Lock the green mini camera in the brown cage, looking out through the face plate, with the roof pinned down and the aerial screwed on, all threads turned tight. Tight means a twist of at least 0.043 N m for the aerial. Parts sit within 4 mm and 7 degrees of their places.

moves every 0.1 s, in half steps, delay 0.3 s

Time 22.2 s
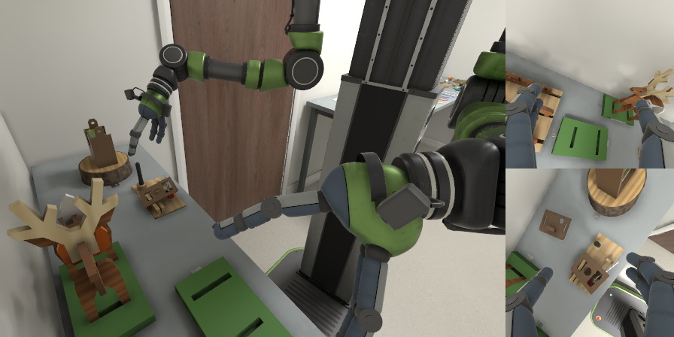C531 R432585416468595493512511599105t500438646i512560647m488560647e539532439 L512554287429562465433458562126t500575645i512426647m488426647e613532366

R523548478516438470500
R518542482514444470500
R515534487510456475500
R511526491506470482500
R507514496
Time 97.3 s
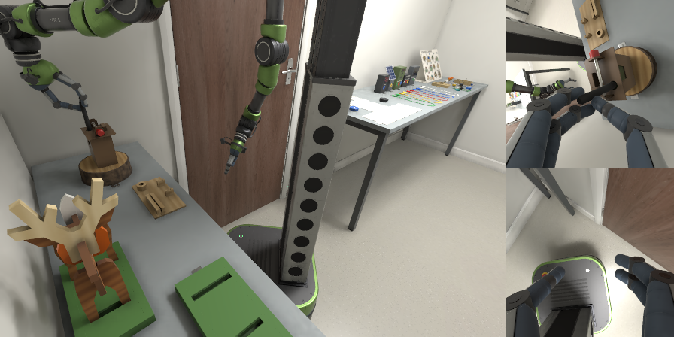C531 R482665523468595498516507598069t500456645i512543646m488543646e524532520 L375568445564576510425565487001t500511645i512484647m488501643e437497426

Lt500496499i500511496m500497502
L504498499t500497499i500510496m500496502
Lt500497499
hold
L507498499
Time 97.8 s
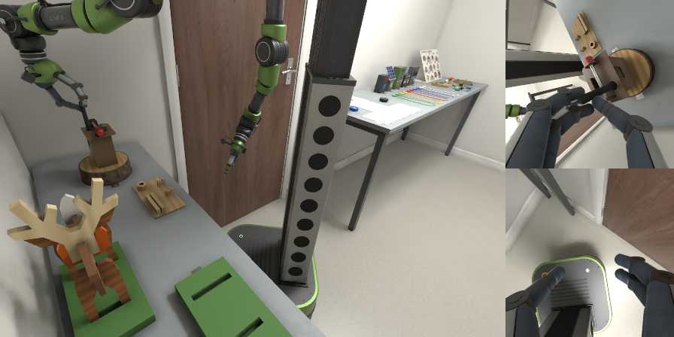C531 R482665522468595498516507598069t500456645i512543646m488543646e524532520 L375568445564577500423564500003t500512645i512485647m488498644e436495429

L507496499
L507496499
hold
Lt500495499i500510496
Lt500494498i500511496m500501500
Lt500493497i500512495m500502499
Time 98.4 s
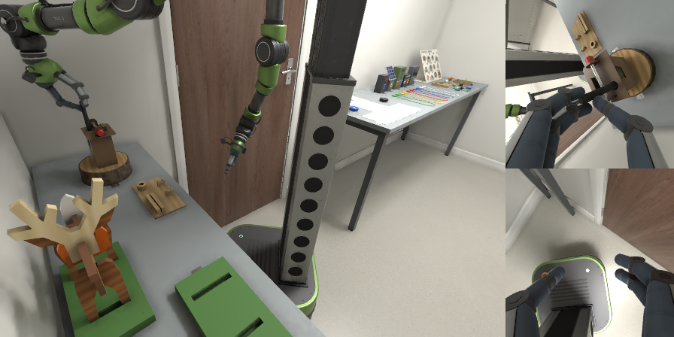C531 R482665523468595498516507598069t500456645i512543646m488543646e524532520 L376567445564577500423564500004t500513645i512485647m488497645e437496429

Lt500496499i500506498m500501500
Lt500501500i500499500m500499500
L505498496500488500500t500502500i500498500m500497500
L503498495500466500500t500503500i500497499m500496500
L502498490500436500500t500504500i500496499m500495500
L501498486500406500500t500506500i500495499m500489501
L503500485500386500500t500506500i500498500m500489502
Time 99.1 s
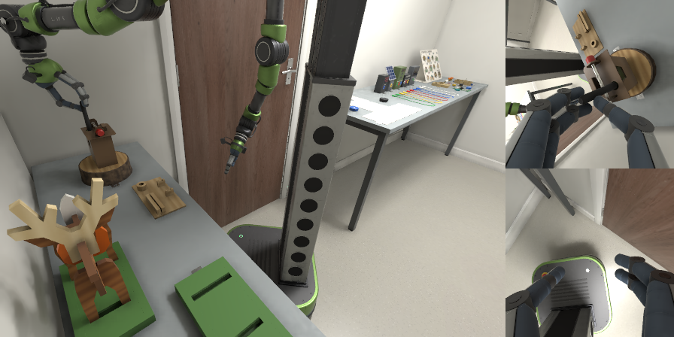C531 R482665523468595498516507598069t500456645i512543646m488543646e524532520 L376567445564577502423564497007t500514645i512484647m488496644e437496428

L504498483500376500500t500503500i500501500m500491502
L508498485500372500500t500500501
L511498488500372500500t500499500m500497501
L513500491500372500500t500499500
L513498491500372500500
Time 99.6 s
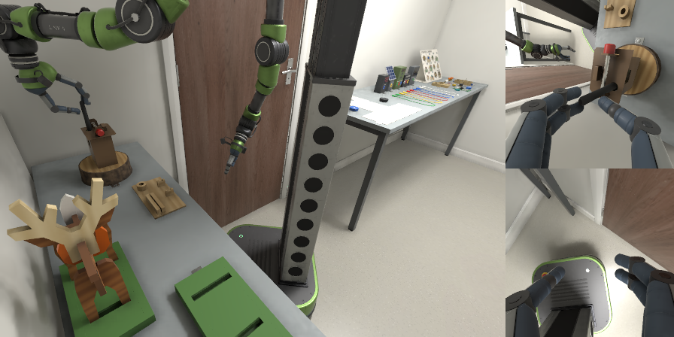C531 R482665522468595498516507598069t500456645i512543646m488543646e524532520 L376567443544577547448564444021t500521645i512480647m488484646e445506421

L515498495502372499500
L516498497502372499500
L516500500500372500500
L515500503500372500500
L514500504500372500500
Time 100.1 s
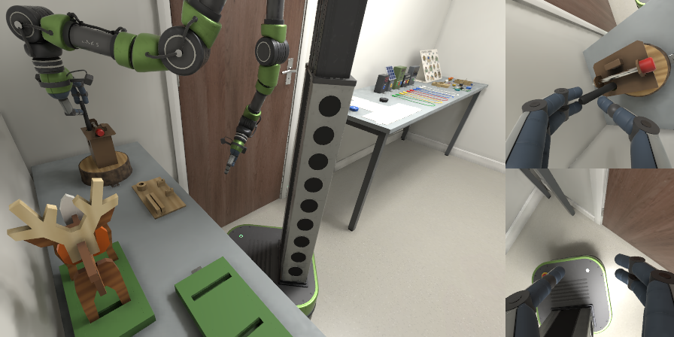C531 R482665523468595498516507598069t500456645i512543646m488543646e524532520 L377567442484577562519564425021t500520645i512481647m488482647e466521416

L514498507501372502500
L512498508501372502500
L511498509500372500500
L509500511500372500500
L505500512500370500500
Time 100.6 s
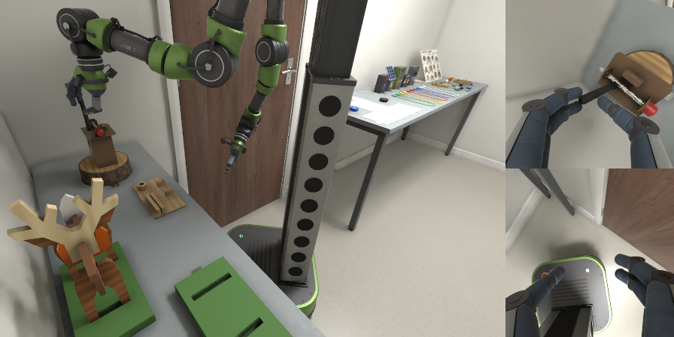C531 R482665523468595498516507598069t500456645i512543646m488543646e524532520 L379567442437577515574564482021t500520645i512481647m488482647e484528420

L503500513501370502500
L500498513501372502500
L498498513500372500500
L495498512500372500500
L495498510500382500500
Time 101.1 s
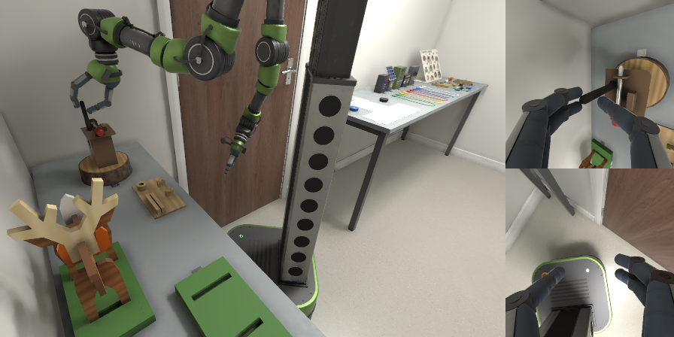C531 R482665523468595498516507598069t500456645i512543646m488543646e524532520 L380568443453576455555565552021t500520645i512481647m488482647e476525428

L497496505501404502500
L500496503501436502500
L501498502501466502500
hold
L503498497
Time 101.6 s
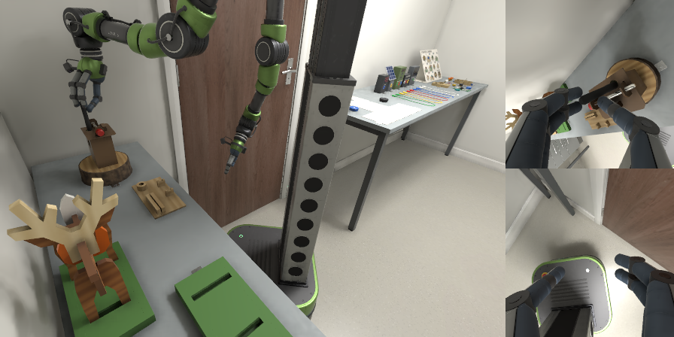C531 R482665523468595498516507598069t500456645i512543646m488543646e524532520 L379567445498576435503565576021t500520645i512481647m488482647e461516435

hold
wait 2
L502500499
L500500497
L500500497
hold
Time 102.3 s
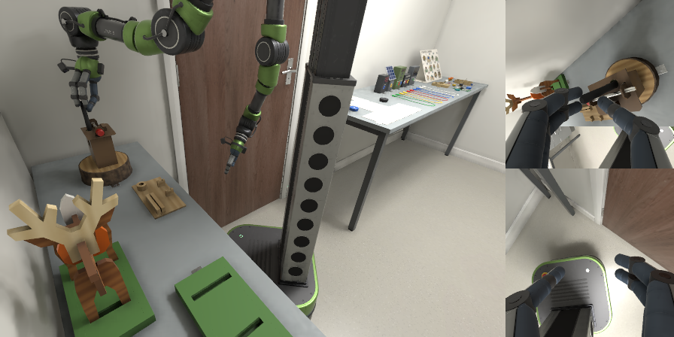C531 R482665523468595498516507598069t500456645i512543646m488543646e524532520 L379567445504576436495565576021t500520645i512481647m488482647e458514435

hold
Lt500496500i500504500m500504500
L502498499500502500500t500495500i500505500m500505500
Lt500495500i500505500m500505500
Lt500499500i500505500m500506500
Li500500499m500505500
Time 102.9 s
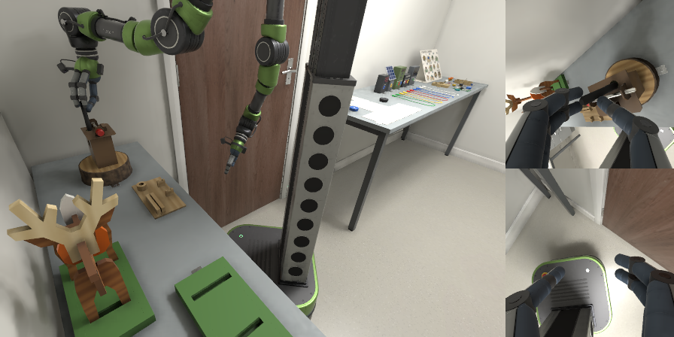C531 R482665523468595498516507598069t500456645i512543646m488543646e524532520 L379568445504576436495565576017t500518645i512483647m488484647e458514435

L502498499500502500500t500501500m500506500
Lm500506500
L503498497500506500500t500497499i500502500m500502499
L506498498500522500500t500491497i500506499m500504498
L507500496500548500500t500487495i500510497m500507496
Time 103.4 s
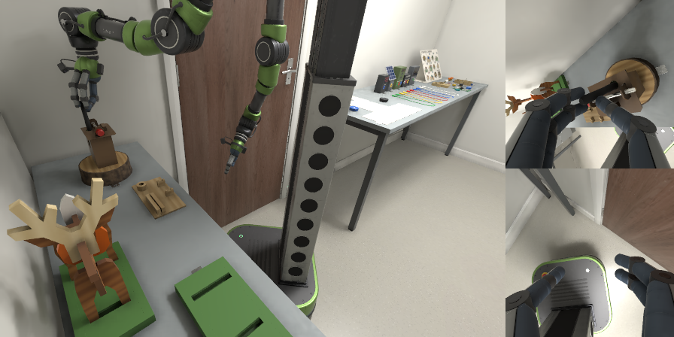C531 R482665523468595498516507598069t500456645i512543646m488543646e524532520 L379567445503576436497565576012t500517646i512484646m488492647e458514435

L510500494500584500500t500487494i500512495m500507496
L514498488500614500500t500488495i500513495m500506497
L513498484500630500500
L508498482500638500500i500514495
L504498483500640500500t500490497
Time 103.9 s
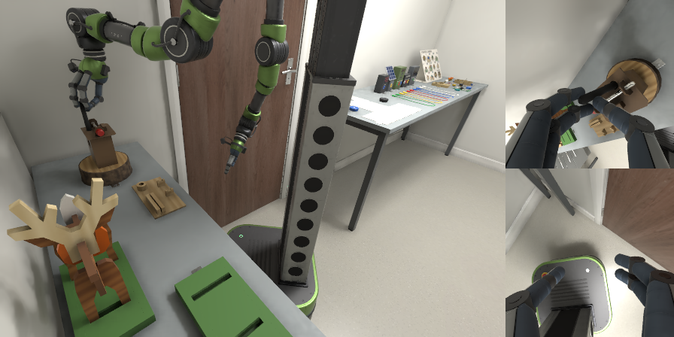C531 R482665523468595498516507598069t500456645i512543646m488543646e524532520 L379568444481577439524564573003t500512644i512485647m488500643e464518433

L501500483500640500500
L497500484498640501500
L493500485498640501500
L490500488498640501500
L488500489500640500500t500490496i500515494m500502500
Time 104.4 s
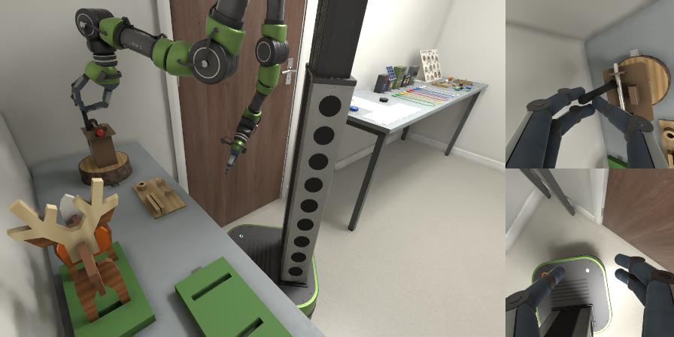C531 R482665523468595498516507598069t500456645i512543646m488543646e524532520 L379567442436577495577564507001t500512644i512485647m488501643e483528421

L486500493500640500500
L486498496500640500500
L489498499501640502500t500492497m500501500
L489498502501640502500t500493498i500514495m500499500
L491498505501640502500t500492497i500515494m500501499
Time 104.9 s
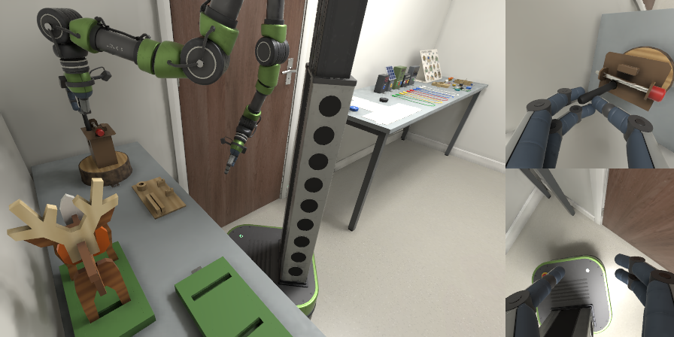C531 R482665523468595498516507598069t500456645i512543646m488543646e524532521 L377568441460577550549564441001t500511644i512485647m488502643e477526417

L492498509498640501500t500490496i500516493m500502498
L495498512498640501500i500517493
L496498514500640500500m500502499
L499498514500640500500
L505498515500636500500
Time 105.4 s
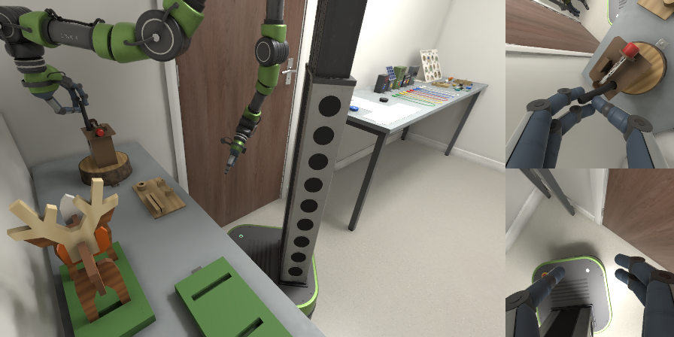C531 R482665522468595498516507598069t500456645i512543646m488543646e524532520 L375568443525577559470564429001t500511645i512485647m488502643e455514417

L506498513500616500500
L508498509500590500500
L505498503500552500500
L504498499500524500500
Lt500493497i500516493m500501500
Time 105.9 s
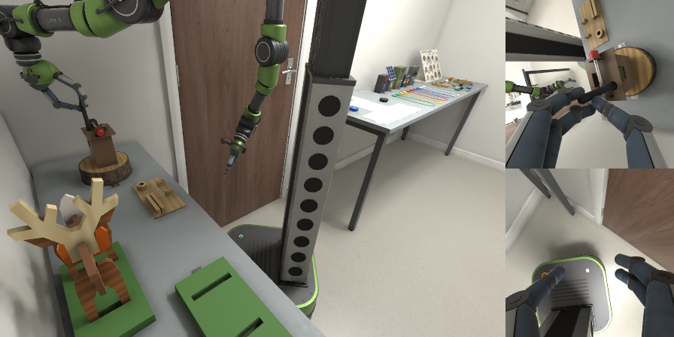C531 R482665523468595498516507598069t500456645i512543646m488543646e524532520 L375568445564577510425564487001t500511645i512485647m488502643e438497426

Lt500497499i500513495m500497502
Lt500498500
Li500509497m500498501
Lt500499500i500503499m500501500
L504500499502494499500t500500499i500499500m500501499
L505498496502476499500t500502500i500498500m500499499
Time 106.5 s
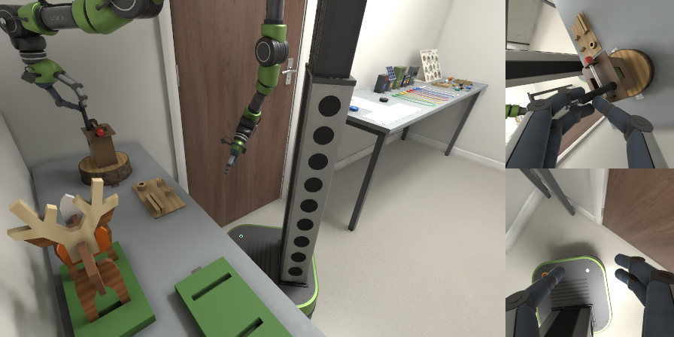C531 R482665523468595498516507598069t500456645i512543646m488543646e524532520 L375568445564577499423564500003t500512645i512485647m488499644e436495429

L502498493500454500500t500504500i500497500m500497500
L502498487500422500500t500505500i500496499m500495500
L503498485500396500500t500507500i500496499m500487502
L504498483500378500500t500503500i500499499m500486502
L507498486500374500500i500501500
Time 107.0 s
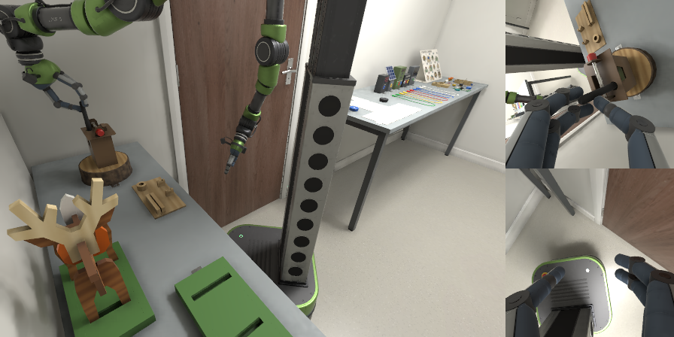C531 R482665523468595498516507598069t500456645i512543646m488543646e524532520 L375568445563577511425564486008t500515645i512482648m488498644e437496427

L510498487500372500500t500500501i500502500m500493502
L511498488500372500500
L513498491500372500500
L513498494500372500500
L515500495500372500500m500499500
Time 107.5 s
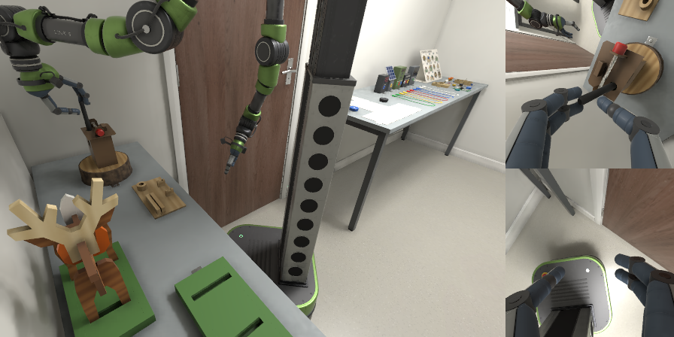C531 R482665522468595498516507598069t500456645i512543646m488543646e524532520 L375568442528577558466564431020t500519645i512481647m488484646e450511418

L516500497502372499500
L517500501502372499500
L515498503500372500500
L514498507500372500500
L512500508500372500500
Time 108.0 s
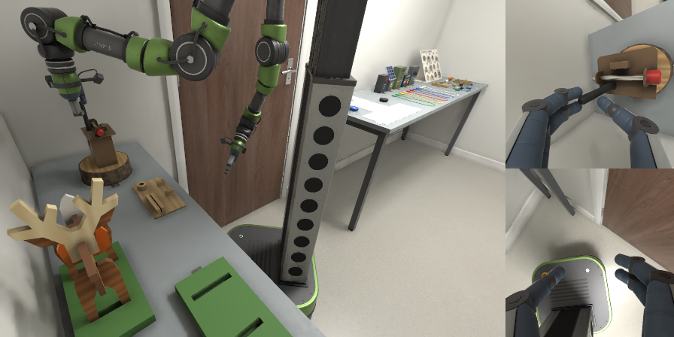C531 R482665523468595498516507598069t500456645i512543646m488543646e524532520 L377568441467577555540564434020t500519646i512481647m488482647e472524416

L511500509501372502500
L509500511501372502500
L508498512500370500500
L505498512500370500500
L500498513500370500500
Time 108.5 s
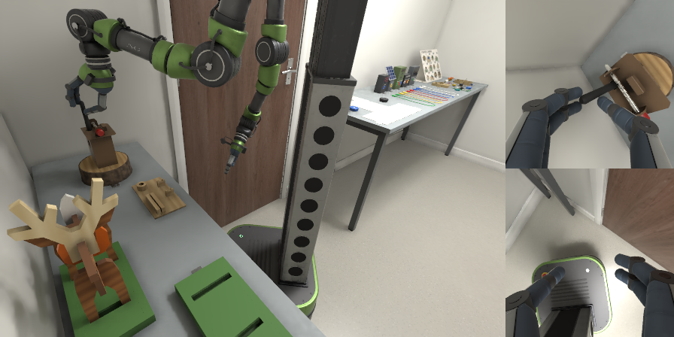C531 R482665523468595498516507598069t500456645i512543646m488543646e524532520 L379568442436577496576564504021t500519646i512481647m488482647e483528421

L500498513500372500500
L498498513501372502500
L496498511501376502500
L494498508501394502500
L497498505500418500500
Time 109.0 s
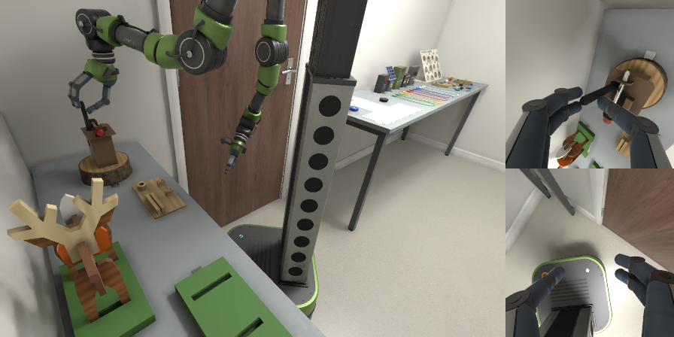C531 R482665523468595498516507598069t500456645i512543646m488543646e524532520 L379568444463576447544564562021t500519646i512481647m488482647e473524429

L498498501500450500500
hold
hold
hold
hold
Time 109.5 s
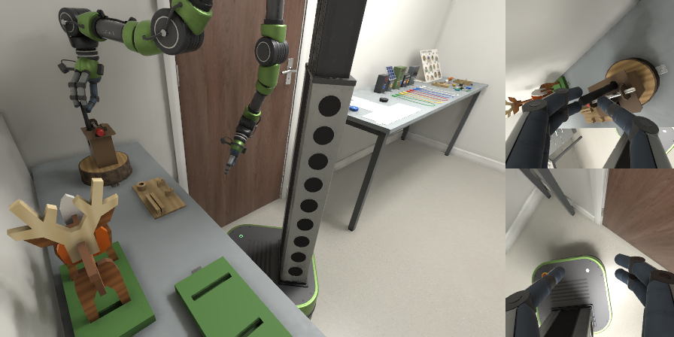C531 R482665523468595498516507598069t500456645i512543646m488543646e524532520 L379568445504576435496565576021t500519646i512481647m488482647e458514435

Lt500495500i500504500m500504500
Lt500494500i500505500m500505500
L503498497500502500500t500494500i500505500m500505500
Lt500499500i500501500m500505500
L503498497500502500500t500500499m500505500
L503498497500502500500m500505500
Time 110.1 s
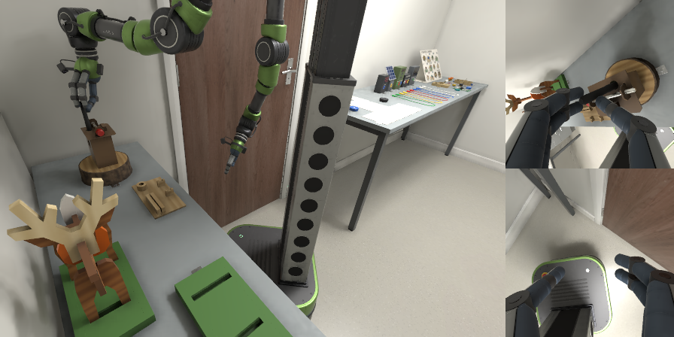C531 R482665523468595498516507598069t500456645i512543646m488543646e524532520 L379568445504576435495565576015t500516646i512484647m488484647e457513435

Lm500506499
L504500499501506502500m500506500
L504500499501524502500t500496499i500504499m500502499
L507500496500548500500t500492497i500507498m500503498
L509498492500582500500t500490496i500509497m500504497
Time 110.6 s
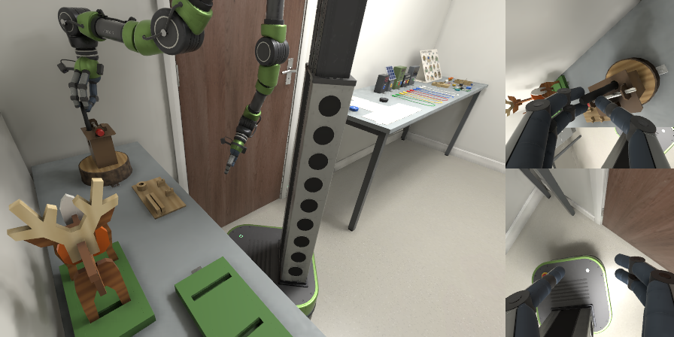C531 R482665523468595498516507598069t500456645i512543646m488543646e524532520 L379567445503576435497565576011t500516646i512484647m488493646e458514435

L514498488500612500500
L512498487500632500500t500491497i500510497m500503499
L510498484500638500500t500490497i500511496m500503499
L504498483500640500500
L501498483498640501500i500512495m500502499
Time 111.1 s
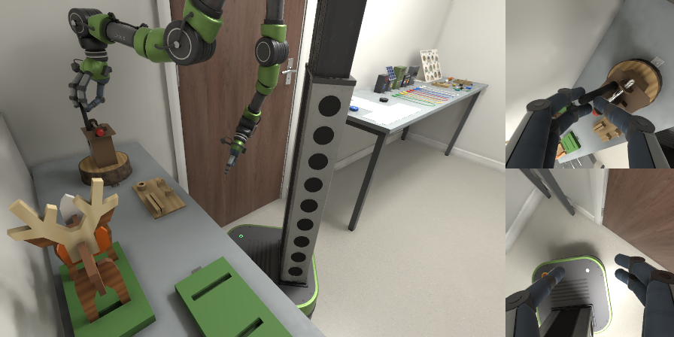C531 R482665523468595498516507598069t500456645i512543646m488543646e524532520 L379568444469577444537564567004t500513644i512485647m488498644e472523429

L497500484498640501500t500490496i500513495m500502499
L493500485498640501500t500489495i500514494m500503499
L490500488500640500500
L489498491500640500500
L488498495498640501500i500515494
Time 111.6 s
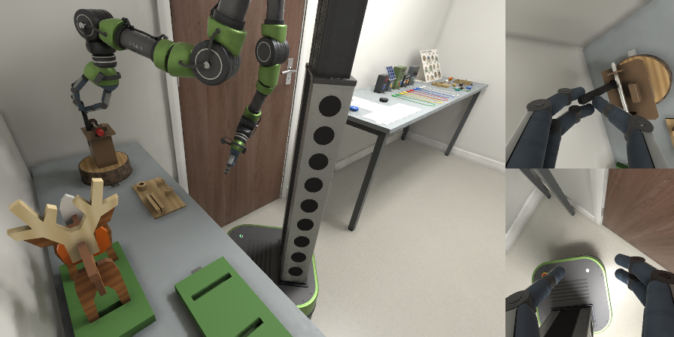C531 R482665523468595498516507598069t500456645i512543646m488543646e524532520 L379568442436577495576564507002t500512645i512485647m488500643e483528421

L487498498498640501500
L487498500500640500500
L489498502500642500500t500491497i500514495m500501500
L491498505500642500500t500490496i500515494m500501499
L492498509500640500500
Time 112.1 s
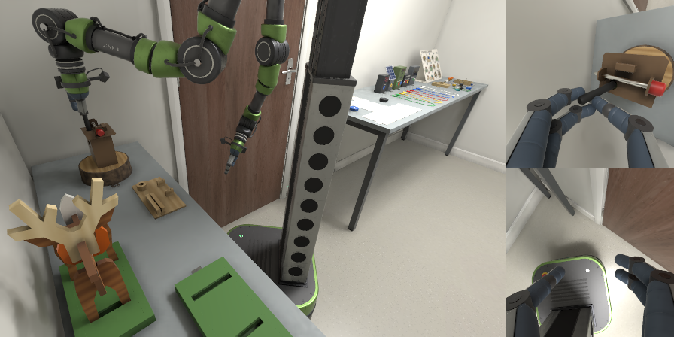C531 R482665523468595498516507598069t500456645i512543646m488543646e524532520 L376568441465577554542564436001t500511644i512485647m488502643e474525417

L494498511500640500500i500516494m500502499
L496498514500640500500
L502498514500640500500
L505498515500636500500
L505498512500616500500
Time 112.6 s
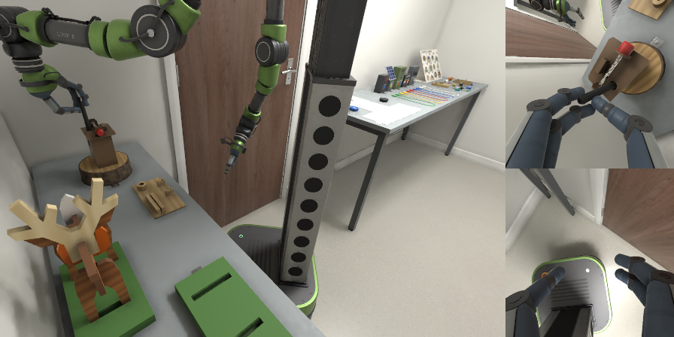C531 R482665522468595498516507598069t500456645i512543646m488543646e524532520 L375568443532577556463564433001t500511644i512485647m488501643e450511418

L507496508500588500500
L505496503502552499500
Lt500492497m500501500
Lt500496499i500512495m500497501
Lt500498500i500510496m500496502
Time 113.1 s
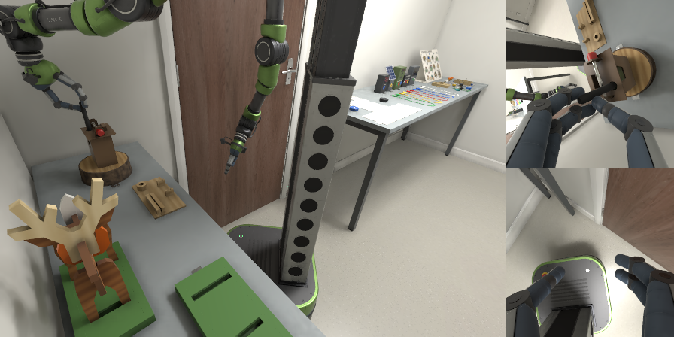C531 R482665523468595498516507598069t500456645i512543646m488543646e524532520 L375568445564577506424564492001t500511644i512485647m488502643e437496428

L504498499500500500500
hold
hold
Li500508497
L506498498500496500500t500499500i500503499
